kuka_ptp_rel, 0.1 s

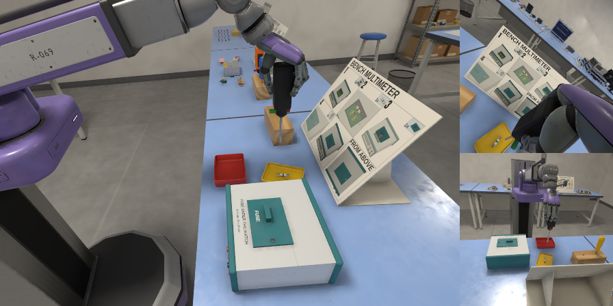R joints 8 100 88 -3 -64 6, 715 -84 291, -1 1 -100, 97 -23 -1, 36, tips 16 22 122, 20 72 123, 4 73 123, -13 67 119, -27 68 108. Torso joints 653. Camera 485 -587 517, 13 78 -61, 97 -22 -7

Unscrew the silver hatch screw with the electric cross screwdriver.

PTP_REL {A1 2.28, A2 0.38, A3 -4.2, A4 1.47, A5 -0.37, A6 -2.46}
GRIP(20.9)
